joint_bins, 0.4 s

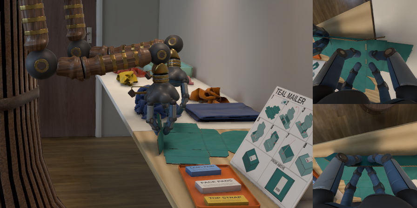R joints 9 2 -29 100 0 -96 -32, 546 -83 863, 8 1 -100, 61 79 6, 18, tips 0 -25 179, 25 0 179, 1 12 180, -13 0 179. L joints 9 1 -9 102 22 -97 -34, 564 138 893, 8 -37 -93, -78 56 -29, 40, tips 0 29 178, 30 0 179, 0 -30 179, -30 0 179. Torso joints 575. Base. Camera 738 -1822 1323, -12 97 -20, 99 13 3

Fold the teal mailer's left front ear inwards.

128 128 128 128 128 128 128 3 128 134 126 121 128 124 128 120 123 135 128 123 150 96 152 154 183 117 94 52 128 128 128 128 128 128 128 128 128 128 128 128 128 128 128 128
